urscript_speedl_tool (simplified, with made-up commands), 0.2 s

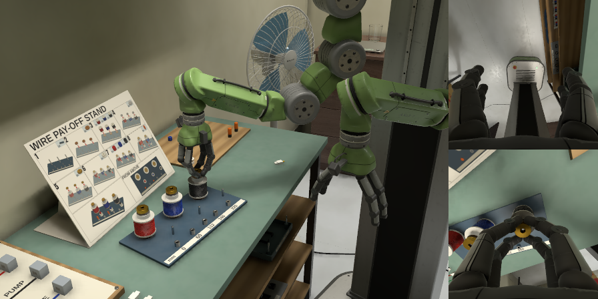R -95 651 1173, 0 100 0, 80 0 60, 1, tips 19 -8 148, 18 9 147, -18 7 147, -18 -9 147. L 255 577 871, 0 100 0, -74 0 67, 126, tips 18 74 147, 18 -74 147, -18 -74 147, -18 74 147. Base. Camera 748, -1 45 89, 100 3 0

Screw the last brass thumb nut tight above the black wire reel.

right: speedl(in_tool([0.000, 0.000, 0.000, 0.00, 0.00, 0.24]), a=5)
right: rq_move(255)
right: set_thumb([0.001, 0.029, -0.016])
right: set_index([0.000, -0.043, -0.024])
right: set_middle([0.000, -0.041, -0.022])
right: set_ring([0.000, 0.043, -0.024])
left: speedl(in_tool([0.000, 0.000, 0.000, 0.00, 0.00, 0.00]), a=5)
left: rq_move(0)
left: set_thumb([0.000, 0.000, 0.000])
left: set_index([0.000, 0.000, 0.000])
left: set_middle([0.000, 0.000, 0.000])
left: set_ring([0.000, 0.000, 0.000])
set_base([0.000, 0.000, 0.00])
